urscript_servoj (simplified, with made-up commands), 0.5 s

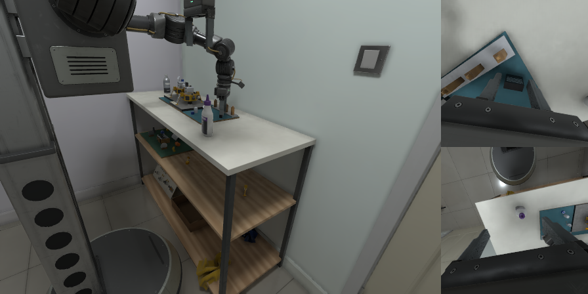R joints 153 7 -126 122 -34 41 -154, 380 -75 1160, 0 0 -100, 0 100 0, 110. L joints 91 1 -116 56 -69 16 -80, 623 92 860, -1 0 -100, -74 -67 0, 54. Torso joints 736. Camera -13 -721 1146, 55 71 -43, 80 -60 4
right: servoj([2.6785, 0.1158, -2.2019, 2.1316, -0.5932, 0.7166, -2.6898])
right: rq_move(0)
left: servoj([1.5947, 0.0122, -2.0270, 0.9859, -1.1995, 0.2706, -1.3925])
left: rq_move(130)
set_torso([0.736])

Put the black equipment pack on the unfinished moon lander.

left: servoj([1.5791, 0.0096, -2.0326, 0.9763, -1.1872, 0.2622, -1.3953])
